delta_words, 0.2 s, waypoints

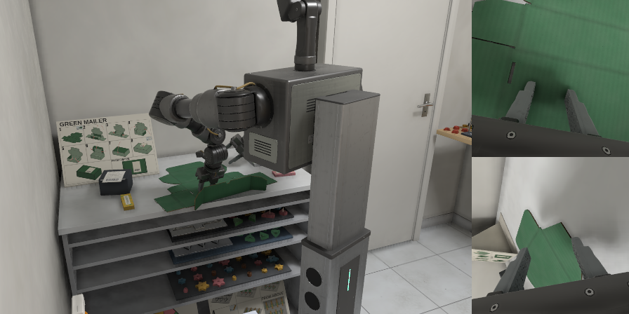R -53 676 1859, -76 63 15, 64 77 1, 60. L -134 710 1565, -25 88 40, 85 0 52, 44. Base. Camera 728, 0 34 94, 100 1 0

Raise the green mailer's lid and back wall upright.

R left 2 down 8 away 5 tipnear 12 cw 8 tipleft 5 L down 15 tipnear 1 open 1 B500500500
